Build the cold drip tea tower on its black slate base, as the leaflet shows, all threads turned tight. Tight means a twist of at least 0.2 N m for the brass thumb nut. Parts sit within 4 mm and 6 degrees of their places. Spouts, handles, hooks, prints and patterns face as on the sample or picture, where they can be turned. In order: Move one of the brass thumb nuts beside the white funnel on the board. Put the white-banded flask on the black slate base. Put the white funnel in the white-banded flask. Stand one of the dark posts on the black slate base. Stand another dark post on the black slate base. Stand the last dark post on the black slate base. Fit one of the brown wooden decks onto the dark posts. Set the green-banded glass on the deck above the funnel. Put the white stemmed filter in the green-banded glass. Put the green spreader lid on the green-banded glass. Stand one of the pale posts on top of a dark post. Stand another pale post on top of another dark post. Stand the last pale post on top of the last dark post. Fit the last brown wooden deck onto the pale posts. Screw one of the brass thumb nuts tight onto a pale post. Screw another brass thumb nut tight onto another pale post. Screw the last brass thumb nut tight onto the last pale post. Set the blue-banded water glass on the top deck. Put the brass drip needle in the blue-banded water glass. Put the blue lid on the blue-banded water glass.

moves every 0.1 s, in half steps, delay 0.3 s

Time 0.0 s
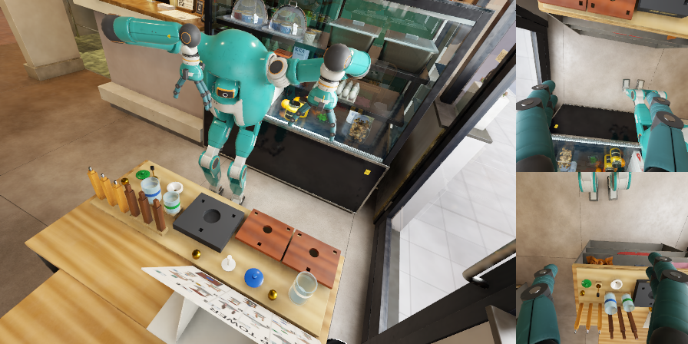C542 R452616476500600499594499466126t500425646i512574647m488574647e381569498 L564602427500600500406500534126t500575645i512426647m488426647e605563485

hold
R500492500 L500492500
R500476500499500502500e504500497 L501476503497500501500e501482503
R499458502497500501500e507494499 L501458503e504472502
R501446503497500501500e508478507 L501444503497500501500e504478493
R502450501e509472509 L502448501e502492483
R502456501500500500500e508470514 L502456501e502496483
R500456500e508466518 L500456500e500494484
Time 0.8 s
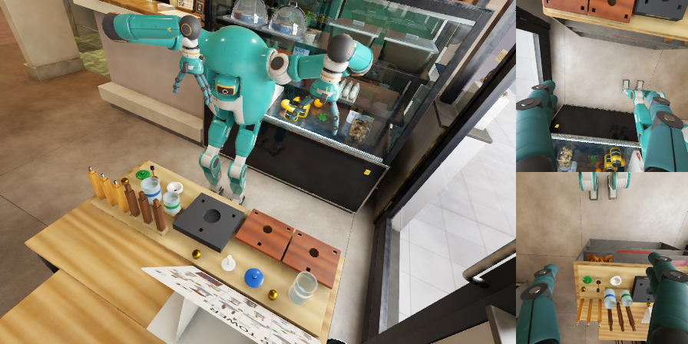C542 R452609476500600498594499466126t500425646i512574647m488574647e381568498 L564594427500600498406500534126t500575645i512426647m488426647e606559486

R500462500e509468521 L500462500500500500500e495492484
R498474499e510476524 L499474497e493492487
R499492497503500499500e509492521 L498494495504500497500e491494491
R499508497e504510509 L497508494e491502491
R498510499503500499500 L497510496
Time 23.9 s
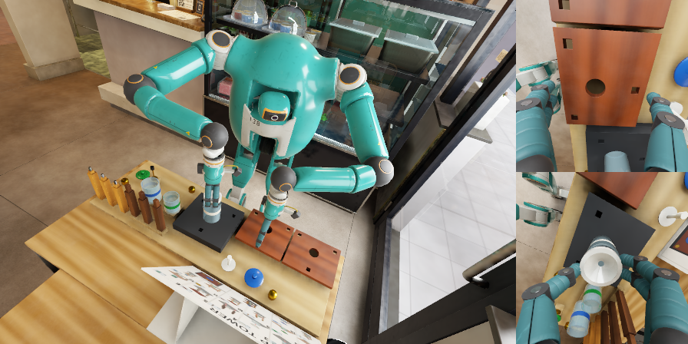C542 R486649381501600499508499400052t500463645i512532646m488531647e424589425 L536670369501600500457501410126t500575645i512426646m488426646e608607385

R500512500
R500510500e498498499
R500512500
hold
R500502500
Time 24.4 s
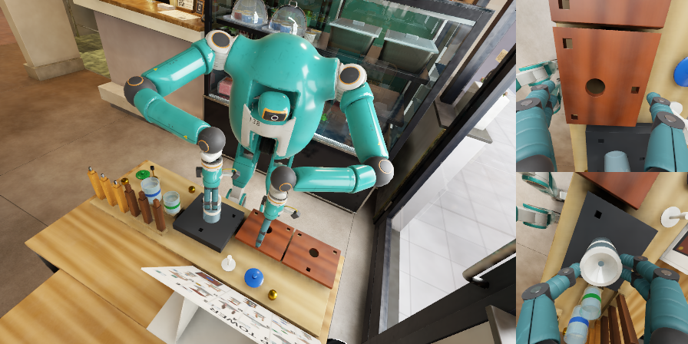C542 R486653381504600499508499400052t500463645i512532646m488531647e424590426 L536670369501600500457501410126t500575645i512426646m488426646e608607384

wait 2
Rt500509499i500493499m500494499
R500500500500498500500t500503500i500498500m500498500
Rt500499500i500501500m500501500
Rt500498500i500502500m500502500
R500494500t500497500i500503500m500503500
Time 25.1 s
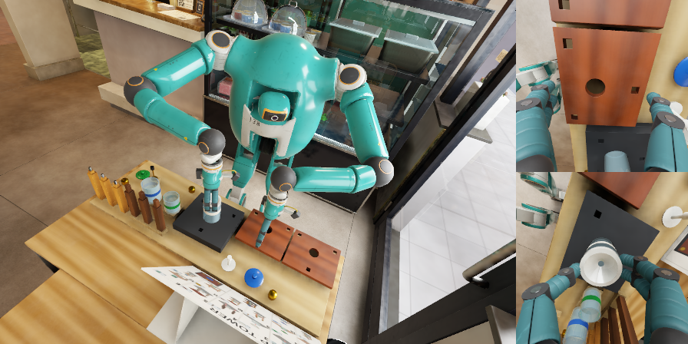C542 R486654381504600499508499400052t500463645i512532646m488532646e423590426 L536670369501600500457501410126t500575645i512426646m488426646e608607384

R500488500t500496500i500504500m500504500
R501478498t500492500i500509500m500510500
R500474500t500495500i500509500
R500478500
R500484500
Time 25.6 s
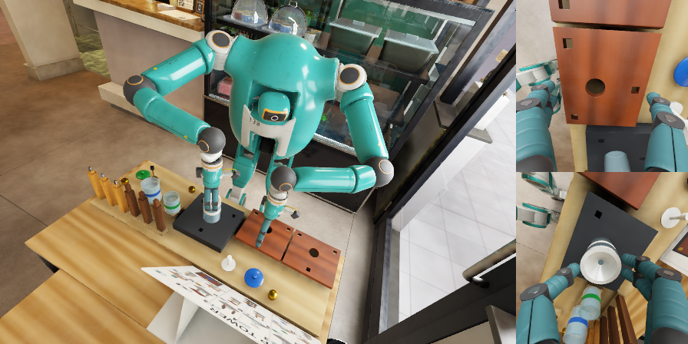C542 R486653381504600499508499400058t500459646i512535646m488535647e423590425 L536670369501600500457501410126t500575645i512426646m488426646e608607384

hold
Rm500501500
hold
hold
R498494492499502497500t500508500i500491500m500491500
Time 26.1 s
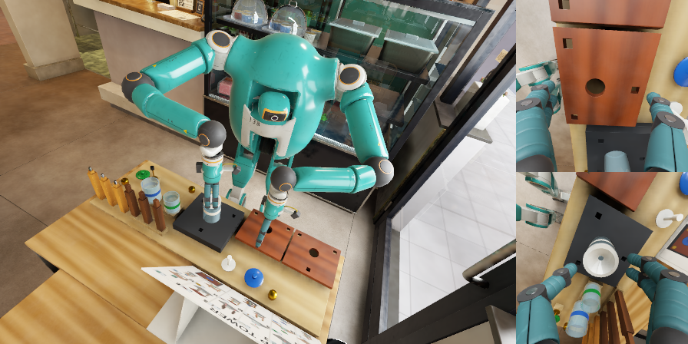C542 R486648381504600499508499400072t500454646i512544646m488543647e423587425 L536670369501600500457501410126t500575645i512426646m488426646e608607384

R492488485498506492500t500502500i500498500m500499500
R482480474494512485500t500506500i500495500m500496500
R471474466491516479500t500505500i500495500m500495500
R459472466490516476500t500505500m500495500
R450478470491518475500t500505500i500495500m500495500
R442482477492520473500i500498500m500498500
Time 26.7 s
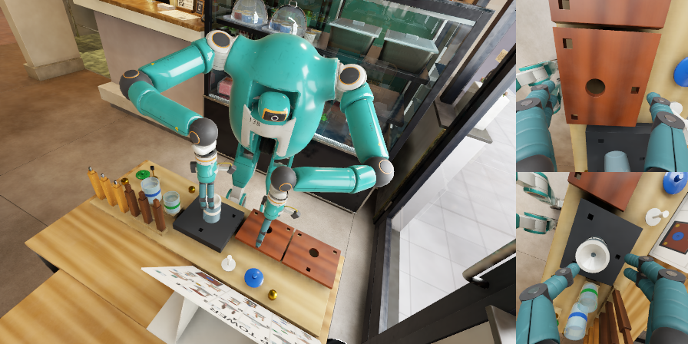C542 R485645377510599497503497400064t500458646i512540646m488540647e421587427 L536670369501600500457501410126t500575645i512426646m488426646e608607384

R434486482492518473500t500507499i500495500m500495500
R430490487492518473500t500502500i500498500m500498500
R425494491495518472500t500506499i500495500m500495499
R424496493496516470500t500498500i500501500m500501500
R429498493496516470500i500501500m500501500
